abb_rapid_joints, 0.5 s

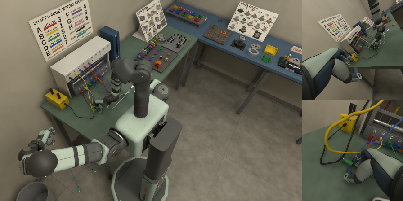R joints 105 -5 0 104 -27 39 8, 496 -61 858, 1 52 -86, 100 -4 -1, 13, tips 14 21 90, 14 58 91, 5 37 62, -8 34 55. L joints 169 45 -38 118 -37 -36 -70, 393 302 1102, 5 -41 -91, -67 66 -34, 14, tips 14 -21 90, 14 -58 91, 6 -37 62, -8 -34 55. Torso joints 808. Base. Camera -255 452 2106, 31 -54 -79, -81 -59 8
T_ROB_R: MoveAbsJ [105.3,-4.5,0.1,104.0,-27.0,38.9,8.5], vmax, fine, tool0;
T_ROB_R: g_MoveTo 13.3;
T_ROB_R: Set_thumb [14.0,21.5,90.0];
T_ROB_R: Set_index [14.4,57.8,91.0];
T_ROB_R: Set_middle [5.5,36.9,62.1];
T_ROB_R: Set_ring [-8.4,33.8,55.1];
T_ROB_L: MoveAbsJ [169.4,44.6,-37.6,118.4,-37.5,-35.8,-70.1], vmax, fine, tool0;
T_ROB_L: g_MoveTo 13.6;
T_ROB_L: Set_thumb [13.8,-21.2,90.2];
T_ROB_L: Set_index [14.1,-57.6,91.5];
T_ROB_L: Set_middle [5.6,-37.0,61.9];
T_ROB_L: Set_ring [-8.4,-33.6,55.5];
Set_torso [808.1];
Set_base [0.0,0.0,0.0];

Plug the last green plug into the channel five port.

T_ROB_R: MoveAbsJ [105.8,-5.5,1.7,104.2,-24.7,39.1,10.1], vmax, fine, tool0;
T_ROB_R: g_MoveTo 3.9;
T_ROB_R: Set_thumb [14.0,26.4,91.0];
T_ROB_R: Set_index [15.6,48.8,91.7];
T_ROB_R: Set_middle [5.5,36.9,62.2];
T_ROB_R: Set_ring [-8.3,33.8,55.0];
T_ROB_L: MoveAbsJ [169.5,44.5,-37.7,118.6,-37.5,-35.8,-70.1], vmax, fine, tool0;
T_ROB_L: g_MoveTo 13.4;
T_ROB_L: Set_thumb [13.9,-21.3,90.3];
T_ROB_L: Set_index [14.3,-58.3,91.4];
T_ROB_L: Set_middle [5.6,-36.4,61.6];
T_ROB_L: Set_ring [-8.6,-33.7,55.7];
Set_base [-0.1,0.0,0.0];
